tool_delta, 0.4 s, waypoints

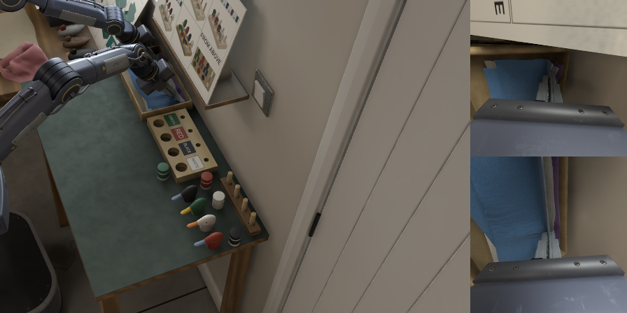R -64 1323 1361, 52 82 24, 74 -57 35, 2. L -139 1321 1518, 51 82 25, 74 -57 35, 2. Base. Camera 1362, 8 76 64, 99 -11 0

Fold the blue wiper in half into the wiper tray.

R500500500500500500499 L499500499500500500498 B500500500
